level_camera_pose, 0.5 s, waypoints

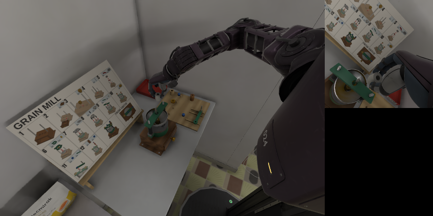R -38 446 475, -2 100 -2, -91 -1 42, 16, tips 13 23 104, 20 52 105, 5 52 105, -9 36 47, -18 35 43. Base. Camera 742, -3 74 67, 100 4 0
R491611369498600498409499542016t500500500i500500500m500500500r500500500l500500500 B500500500

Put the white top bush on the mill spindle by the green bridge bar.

R488617366499600500406500535002t501512496i499495498m500494498
